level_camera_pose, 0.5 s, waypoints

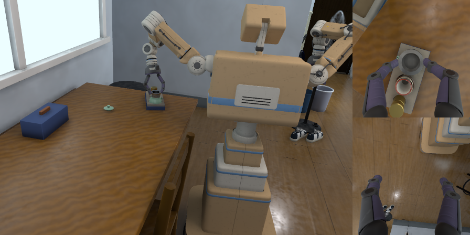R 819 506 1676, -1 100 -10, -100 0 10, 126, tips 0 -74 146, 0 74 147. L -74 606 1604, 19 90 -39, -90 0 -44, 51, tips 0 33 146, 0 -34 146. Base. Camera 698, 3 43 90, 100 -7 0
R705626669499600490400500510126t500500500i500500500 L482651651519590461410500456051t500500500i500500500 B500500500

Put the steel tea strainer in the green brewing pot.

L481656651519590461410500456036t500486497i500521496
